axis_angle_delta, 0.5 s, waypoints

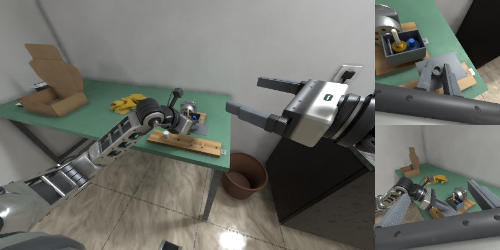R 387 -24 302, 51 86 -7, 85 -50 15, 110. L 499 119 103, 69 -40 -61, -50 -87 0, 20. Camera 122 26 411, 75 23 -62, 30 -95 0

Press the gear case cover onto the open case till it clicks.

left position: 7.7 4.0 4.5; rotation: -0.39 0.92 0.00 0.4; gripper: 0.0
